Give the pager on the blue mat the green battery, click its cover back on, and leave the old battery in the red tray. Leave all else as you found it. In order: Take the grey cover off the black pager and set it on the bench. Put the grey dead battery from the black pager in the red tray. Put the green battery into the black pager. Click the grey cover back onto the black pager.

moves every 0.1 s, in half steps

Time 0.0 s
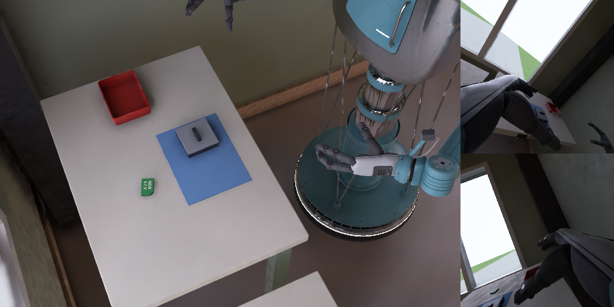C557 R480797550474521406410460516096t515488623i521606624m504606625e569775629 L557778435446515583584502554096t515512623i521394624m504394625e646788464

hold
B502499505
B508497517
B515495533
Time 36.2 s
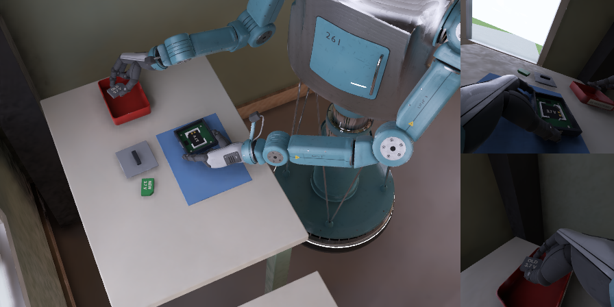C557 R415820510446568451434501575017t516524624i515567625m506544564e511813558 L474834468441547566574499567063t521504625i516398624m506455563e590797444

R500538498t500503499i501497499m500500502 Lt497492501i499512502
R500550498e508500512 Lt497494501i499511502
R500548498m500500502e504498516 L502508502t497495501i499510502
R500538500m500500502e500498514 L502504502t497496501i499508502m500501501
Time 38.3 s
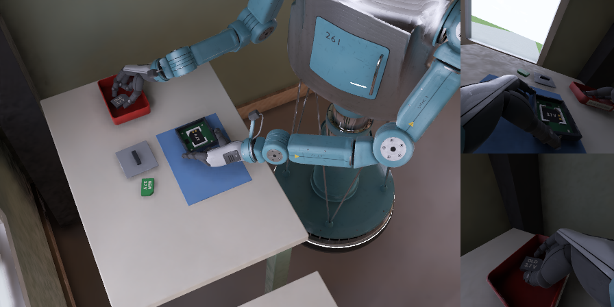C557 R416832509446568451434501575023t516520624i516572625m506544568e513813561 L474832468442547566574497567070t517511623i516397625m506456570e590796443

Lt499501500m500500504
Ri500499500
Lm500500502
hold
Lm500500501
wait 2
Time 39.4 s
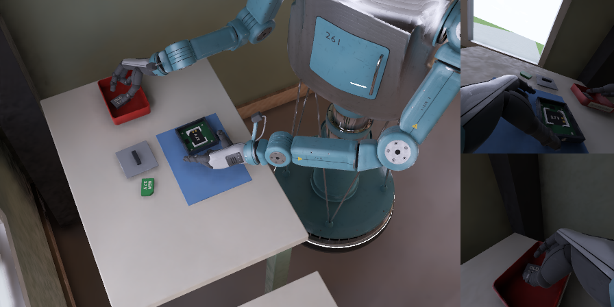C557 R416824509446568451434501575023t516520624i516572625m506544569e511813561 L476830465442547566574497567072t516512623i516394624m506456574e592795440

R508444474508492498500t499497500i499506500m500499505 L522478460
R516460446512480496500m500500504 L524476456
R522480426516474494500 L522478460
R524492418518472492500 L518482470
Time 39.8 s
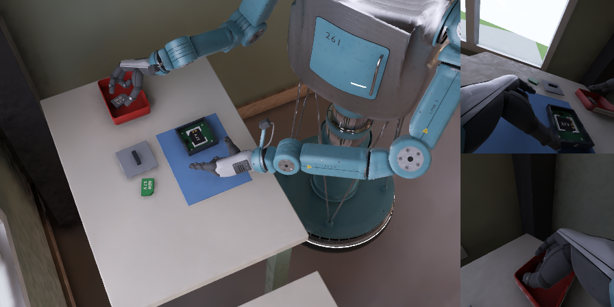C557 R419817498455575451424496565028t515517624i515577625m506544573e505812557 L481825456442547566574497567072t516512623i516394624m506456574e597792432

R526500416520470492500m500500501 L510490484
R526500416518470492500e466488466
R526498416518470492500
R526498416518468492500
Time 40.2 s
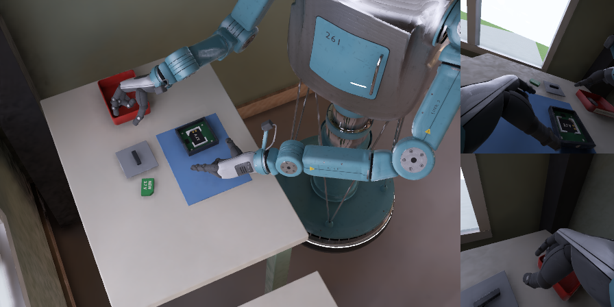C557 R425817480470583454412494547029t515517624i515577625m506544574e498809549 L481824455442547566574497567072t516512623i516394624m506456574e598790430

R526500416520468492500
R526498414518470490500
R526498414518470490500
R526498414518470492500
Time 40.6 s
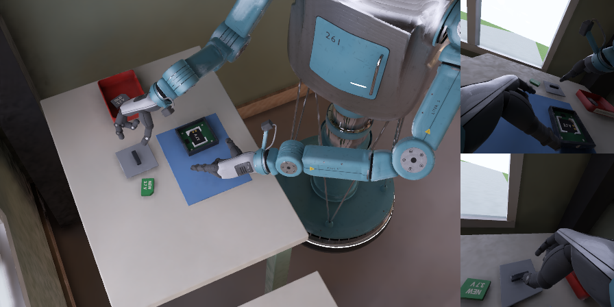C557 R431818463485591461403495525029t515517624i515577625m506544574e493806537 L481824455442547566574497567072t516512623i516394624m506456574e598790430

R528500414518470492500
R526500414518470492500
R526502416518470492500e480466438
R524506422516472494500
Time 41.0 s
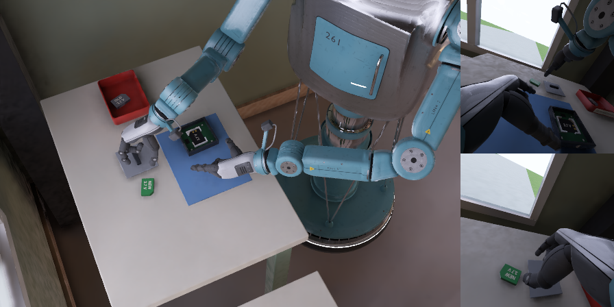C557 R437818445497596472400498504029t515517624i515577625m506544574e489800523 L481825455442547566574497567072t516512623i516394624m506456574e598790430

R518524446512480494500
R512542470506488496500
R504546492
R502538500
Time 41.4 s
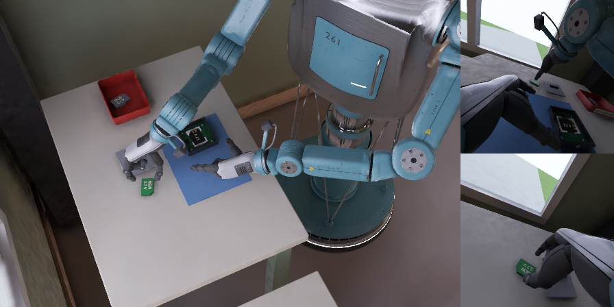C557 R439826440501597476400500496029t515517624i515577625m506544574e490798518 L481825455442547566574497567072t516512623i516394624m506456574e598790430

R500522502500500500500
hold
hold
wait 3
R500498502
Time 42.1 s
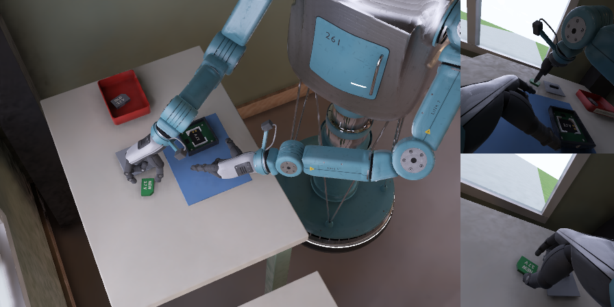C557 R439828440502597476400501496029t515517624i515577625m506544574e490798519 L481825455442547566574497567072t516512623i516394624m506456574e598790430

hold
hold
hold
R500510494
R500520490
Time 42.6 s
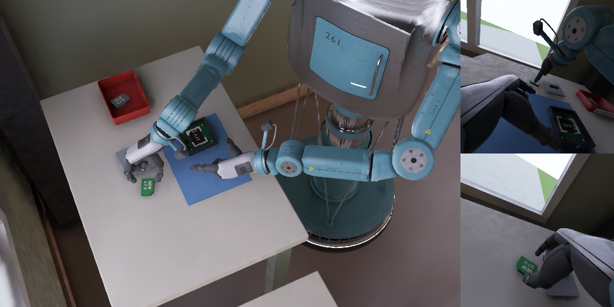C557 R439828440502597476400501496029t515517624i515577625m506544574e490798519 L481824455442547566574497567072t516512623i516394624m506456574e598790430

R502524490e500498496
R502522492e494496502
R500514498
hold
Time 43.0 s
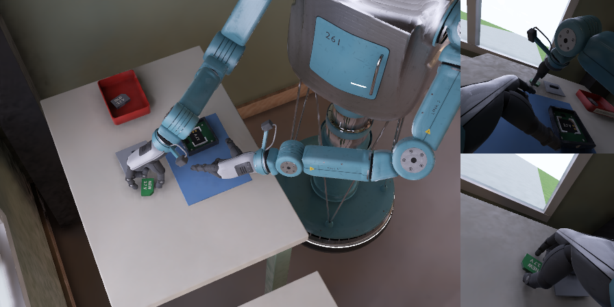C557 R439832438501597476400500496029t515517624i515577625m506544574e490798519 L481824455442547566574497567072t516512623i516394624m506456574e598790430

hold
Rt500503500i500497500
Rt500505500i500495500
hold
Rt500504500i500495500
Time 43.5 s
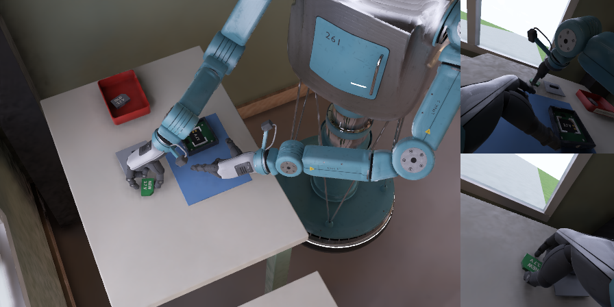C557 R439832438502597476400501496023t515520624i515573625m506544574e490798519 L481825455442547566574497567072t516512623i516394624m506456574e598790430

Rt500503500i500496500
Rt500503500i500495500
Rt500503500i500495500
Rt500503500i500495500
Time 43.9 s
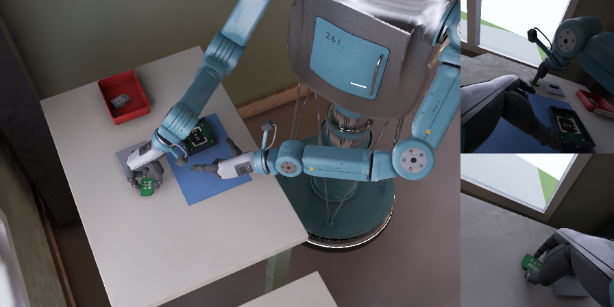C557 R440833438502597476400501496018t515523624i515569625m506544574e490798519 L481825455442547566574497567072t516512623i516394624m506456574e598790430

Rt500499500i500499500
Rt500505499i501495499m500500499
Rt501511498i502489497m500500497
Rt501514497i502487496
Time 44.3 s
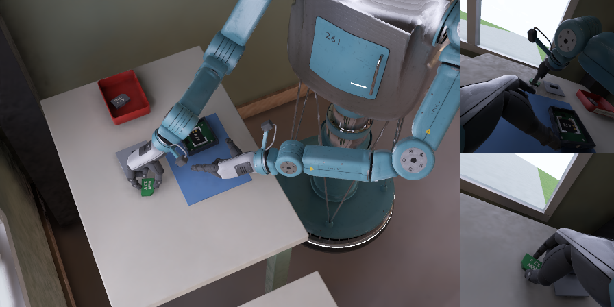C557 R440832438502597476400501496015t515525624i516567625m506544572e490798519 L481825455442547566574497567072t516512623i516394624m506456574e598790430

Rm500500497
Rt501515497i501487497m500500497
Rm500500497
Rm500500497
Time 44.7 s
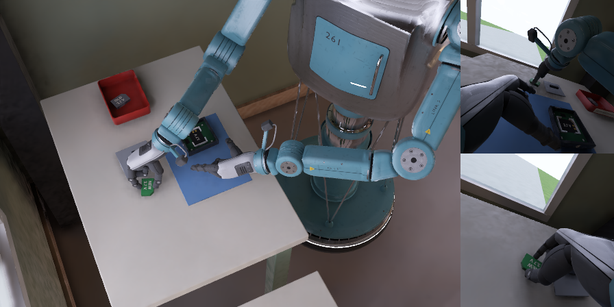C557 R440832438502597476400501496015t515525624i515567625m506544569e490798519 L481824455442547566574497567072t516512623i516394624m506456574e598790430

Ri502486496m500500497
hold
Rt501513497m500500497
R500498500
R500482500
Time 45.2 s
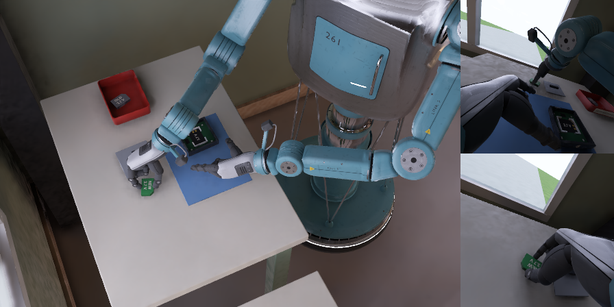C557 R440832438502597476400501496015t515525624i515566625m507544565e490798519 L481825455442547566574497567072t516512623i516394624m506456574e598790430

R500462500m500501498
R502448504500490500500t501513497i502488497
R506442508500474500500
R510458516500456500500
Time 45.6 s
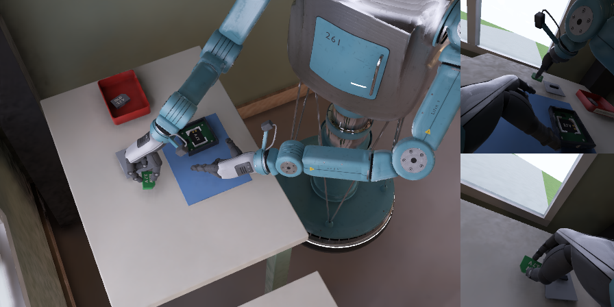C557 R440823439503597476401500488010t514528624i516561624m507545563e487797520 L481825455442547566574497567072t516512623i516394624m506456574e598790430

R516482522500442500500t503514496
R518496524500434500500
R518498524500432500500
R518500524500432498500
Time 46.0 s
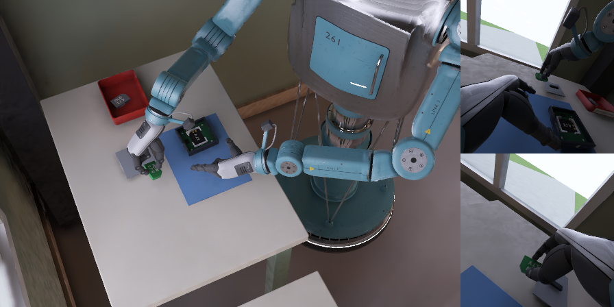C557 R444820444513597480416500446010t515528624i516561625m507545563e482797532 L481824455442547566574497567072t516512623i516394624m506456574e598790430

R518500524500432498500
R516500522500432500500
R518500522500432500500
R518500522500432498500
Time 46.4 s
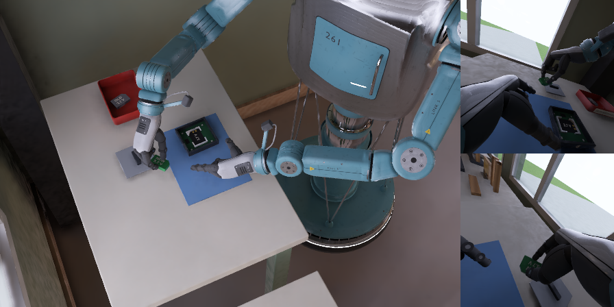C557 R448820449521597489451500413010t515528624i516561625m507545563e476794540 L481824455442547566574497567072t516512623i516394624m506456574e598790430

R518500522500432498500
R520500522500432500500
R522500524500432500500
R522500522500432500500
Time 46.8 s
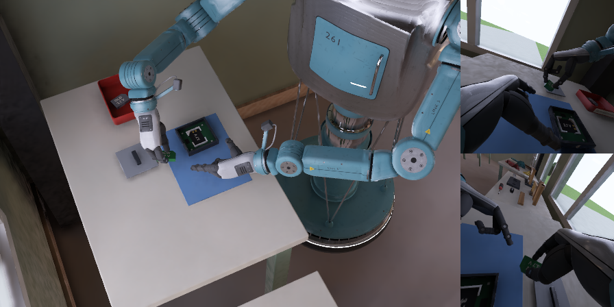C557 R453820454524597500498501400010t515528624i516561625m507545563e471789540 L481825455442547566574497567072t516512623i516394624m506456574e598790430

R520500522500432500500
R520500522502432500500t504514496i501490497
R522500522502432500500
R522500522500432500500
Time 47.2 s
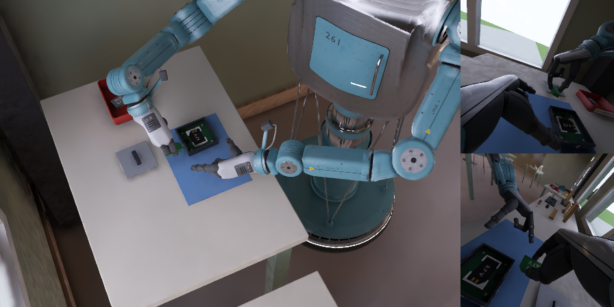C557 R457820459521597512545501411010t516528624i516561625m507545563e469784534 L481825455442547566574497567072t516512623i516394624m506456574e598790430

R522500522500432500500
R522500522500432500500
R524500522502434500500
R524498522500434500500e494472470
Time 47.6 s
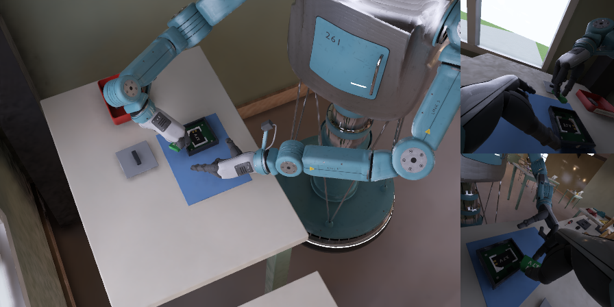C557 R461820464513597520582501442010t516528624i516561625m507545563e468780526 L481825455442547566574497567072t516512623i516394624m506456574e598790430

R522498524500432500500e486464478
R522500526500432502500e484462482
R522502526502432502500e488464484
R522500524500434500500e488464484
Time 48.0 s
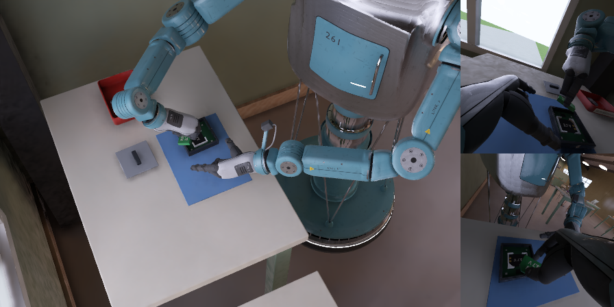C557 R466820469501597524599501488010t516528624i516561625m507545563e466773522 L481824455442547566574497567072t516512623i516394624m506456574e598790430

R522500524500434500500e488466486
R524500524500434500500e490468488
R522504524502436500500e492468490
R516522518502454500500e498482490
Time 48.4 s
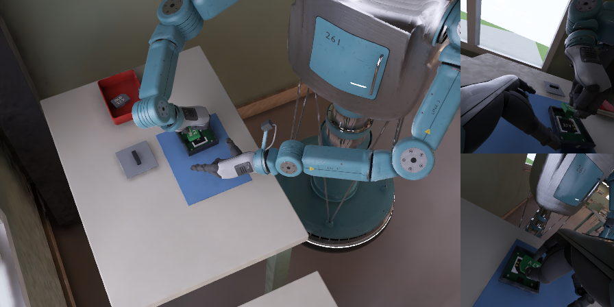C557 R470821474490597522594502535010t516528624i516561625m507545563e463766520 L481825455442547566574497567072t516512623i516394624m506456574e598790430

R510538512500474500500e500492490
R504538506500488498500
R500528502
R500516500
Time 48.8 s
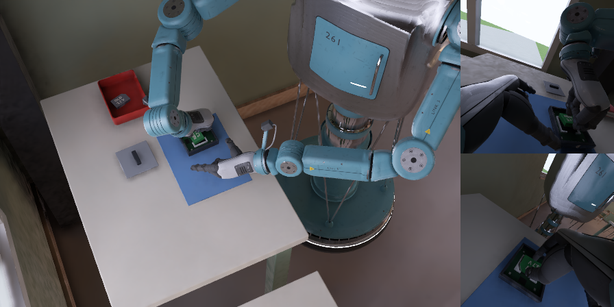C557 R471827476489597521589501546010t516528624i516561625m507545563e464765518 L481825455442547566574497567072t516512623i516394624m506456574e598790430

hold
hold
R502504500t501511497i501492497
R504504502t500504499i500497499
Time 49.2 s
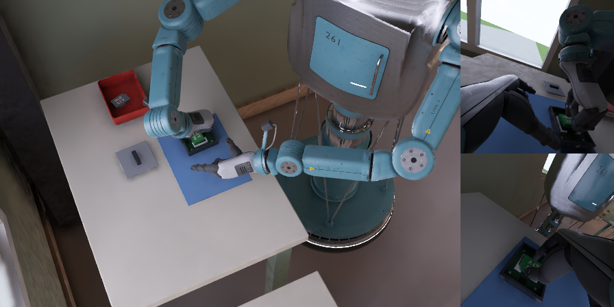C557 R471828476488597521589501546010t517528624i516562625m507545563e464766518 L481825455442547566574497567072t516512623i516394624m506456574e598790430

R506502504t500499500i500501500
Rt500498500i500501500
R502498502t500498500i500502500
R502494500t500497500i500503500
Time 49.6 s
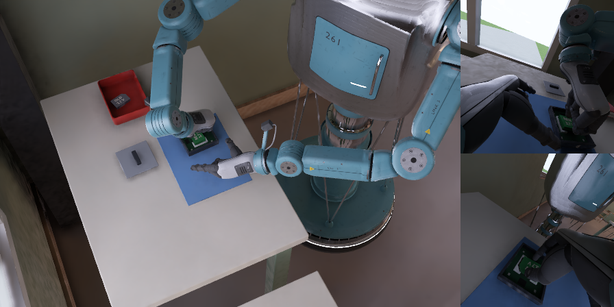C557 R472828476489597521589501546013t517526624i516563625m507545563e464766519 L481825455442547566574497567072t516512623i516394624m506456574e598790430

R498494498t500494500i500508500m500499504
R494494498t499492500i499511501m500498507
R494496496m500498507
R494498496m500500506
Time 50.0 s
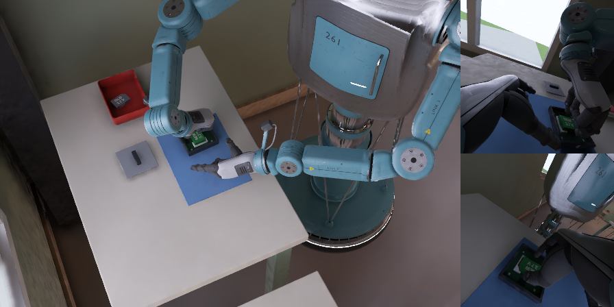C557 R471827476489597521589501546024t516519624i515574626m507543569e464765518 L481824455442547566574497567072t516512623i516394624m506456574e598790430

Rt499499500i500502500m500501505
hold
hold
hold
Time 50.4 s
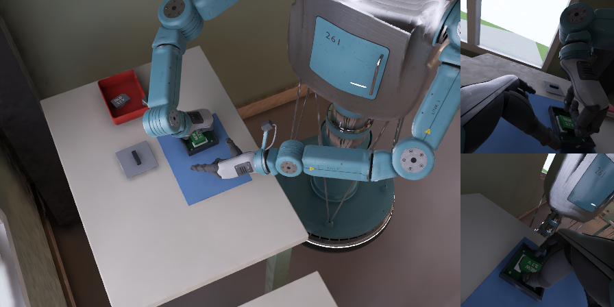C557 R471827476489597521589501546027t515518624i515576626m507544574e464765518 L481825455442547566574497567072t516512623i516394624m506456574e598790430

R500506500
R500512498
R500516498
R502516498
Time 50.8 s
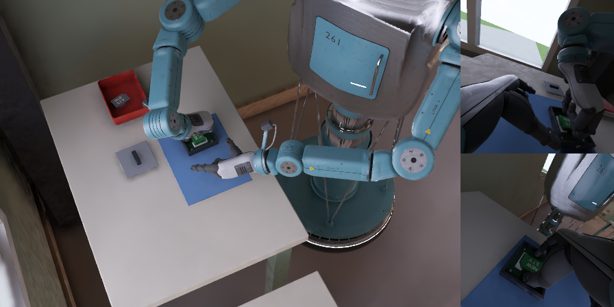C557 R471829475489597521589501546027t515518624i515576626m507544574e465766517 L481825455442547566574497567072t516512623i516394624m506456574e598790430

R502510500
hold
hold
Rt500505500i500495500
hold
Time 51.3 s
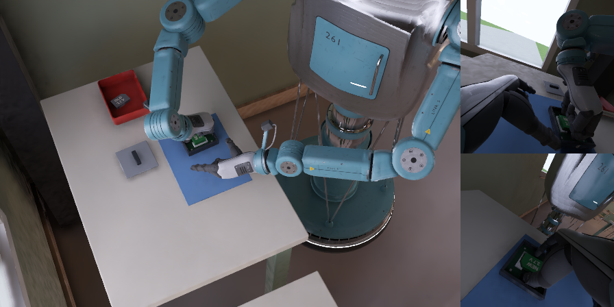C557 R471830475489597521589501546025t515519624i515575626m507544574e465767517 L481825455442547566574497567072t516512623i516394624m506456574e598790430

Rt500505500i500494500
Rt500504500i500494500
Rt500504500i500494500
Rt500504500i500497500
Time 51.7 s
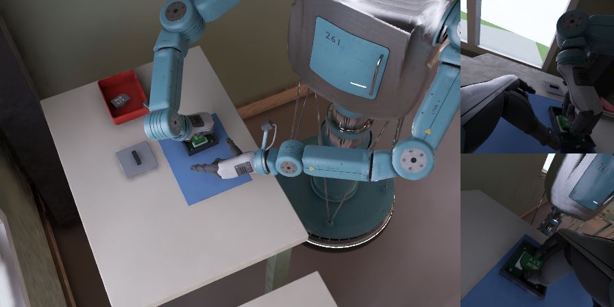C557 R471830475489597521589501546017t515524625i515568626m507544574e465767517 L481825455442547566574497567072t516512623i516394624m506456574e598790430

Rt500504499i500495498
Rt500509498i501489497m500500497
Rt501514497i502485496
Rm500500497
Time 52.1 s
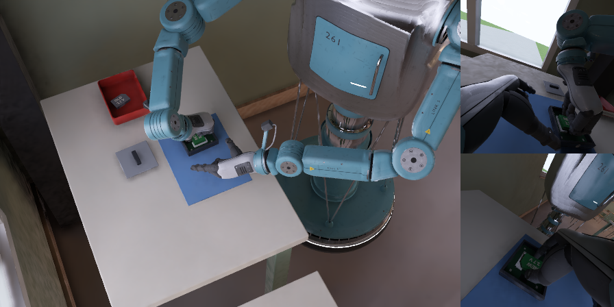C557 R471830475489597521589501546015t515525624i515566625m507544571e465767517 L481825455442547566574497567072t516512623i516394624m506456574e598790430

Rt501515496i502486496m500500497
Rm500500497
Rm500500497
hold
Rm500500497
hold
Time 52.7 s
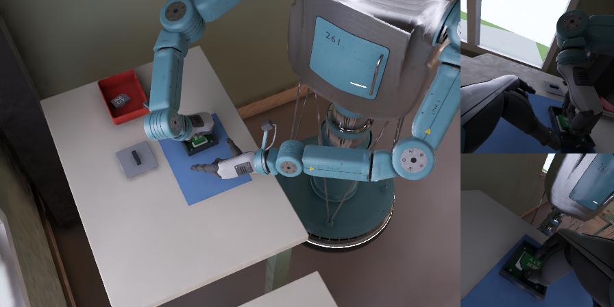C557 R471830475489597521589501546015t515525624i515566625m507544567e465767517 L481825455442547566574497567072t516512623i516394624m506456574e598790430

R500500502m500500497
R500500502500500502500
R500500502504500504500
R502500500506498506500m500501498
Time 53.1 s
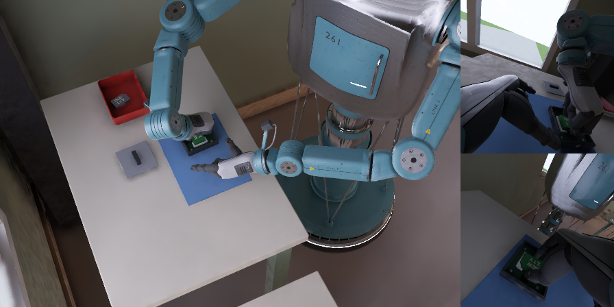C557 R471830476487597522589501546015t515525624i515566625m507544564e465767517 L481825455442547566574497567072t516512623i516394624m506456574e598790430

R502502498508498506500
R502502498508498506500e506492482
hold
hold
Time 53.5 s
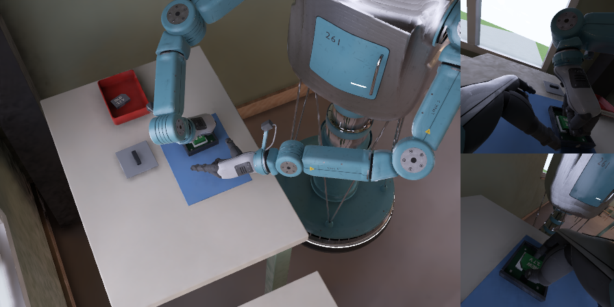C557 R471830475483595526588502547016t515525624i515566625m507545562e466766514 L481825455442547566574497567072t516512623i516394624m506456574e598790430

hold
R500504500
R500508500
R500510500
R498510500
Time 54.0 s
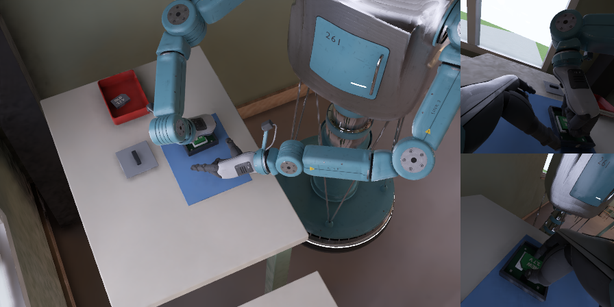C557 R471831476484595526588502547016t515525624i515566625m507545562e466766514 L482824455442547566574497567072t516512623i516394624m506456574e598790430

R498510500
hold
R498506500
R498502500 L498500498
hold
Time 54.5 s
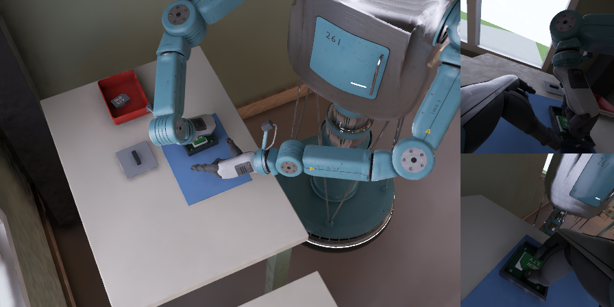C557 R471831475484595526588502547016t515525624i515566625m507545562e466766514 L481825455442547566574497567072t516512623i516394624m506456574e598790430

hold
R500502500
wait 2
Rt500507499i501493499
Rt500501500i500499500
Rt500499500i500501500
Rt500499500i500502500
Rt500498500i500503500
Rt500498500i500503500
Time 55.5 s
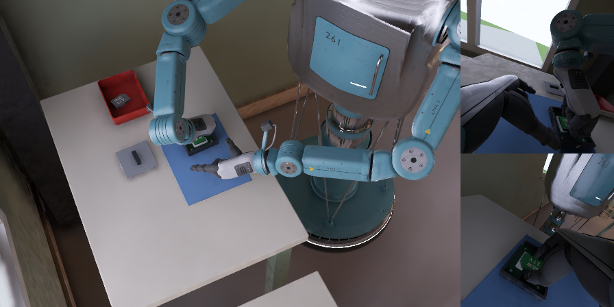C557 R471831475484595526588502547020t515521624i515568625m507545562e466766514 L481824455442547566574497567072t516512623i516394624m506456574e598790430

Rt500497500i500505500
Rt500498500i500505500
Ri499505500
hold
R500492500i499504501
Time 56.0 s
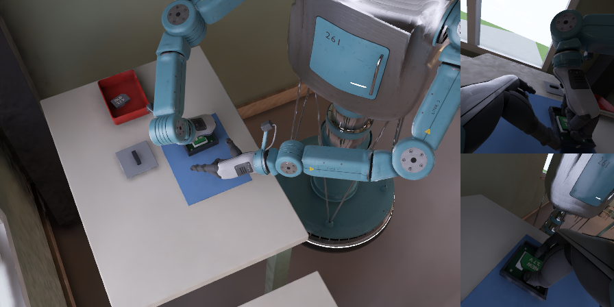C557 R471831475484595526588502547023t515520624i515571625m507545562e466766514 L481824455442547566574497567072t516512623i516394624m506456574e598790430

R500474500i500503501
R498456500502504500500t500506500i500497501m499499512e486466504
R496444500502508500500i500495500e482452502
R488452496504522502500i500494500e488462502
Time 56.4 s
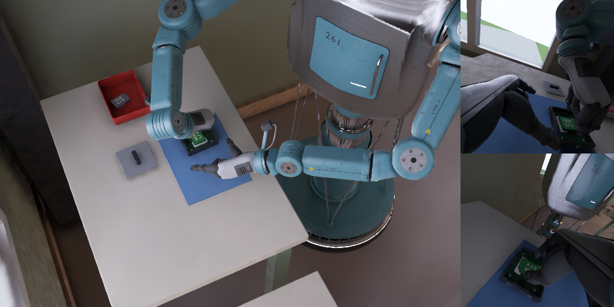C557 R471823475484595527589502545019t515524624i515572626m506543571e464760515 L481824455442547566574497567072t516512623i516394624m506456574e598790430

R478474492508544502500e496486500
R470494490510558502500t500506498i501492498m500500499
R466502490512562502500t500501500i500497500m500500501
R466502490512562500500t501505499i501493499m500500499 L500500500
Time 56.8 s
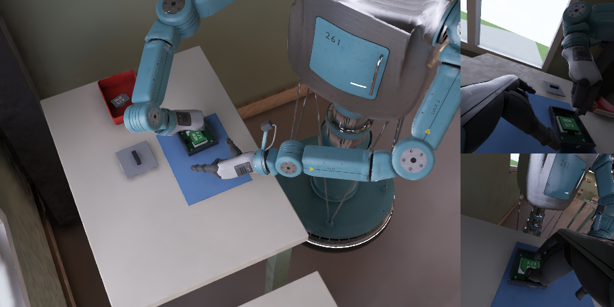C557 R466820474494593538599502510011t515528624i515565625m506543573e464759514 L481825455442547566574497567072t516512623i516394624m506456574e598790430

R466502490512564500500t500499501i500501501m500500501
R466500490510564498500
R466500492510562498500
R464500494510562496500
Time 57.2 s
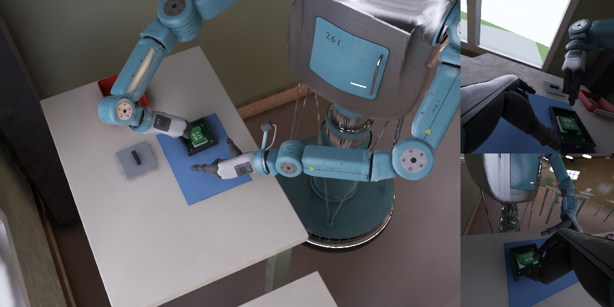C557 R460820472515589543594501465012t515528624i516566626m506543574e464760514 L481825455442547566574497567072t516512623i516394624m506456574e598790430

R464502494510562494500
R464502494510562494500
R466502494508562492500
R464502496506562492500
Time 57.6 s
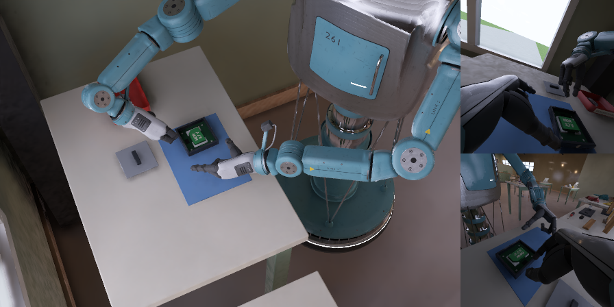C557 R453820471538585538569501428012t515527624i516566626m506543574e464762515 L481825455442547566574497567072t516512623i516394624m506456574e598790430

R464502496506562490500
R466500496504562490500
R466502496504564490500e472508582
R466500498502564490500e476506588
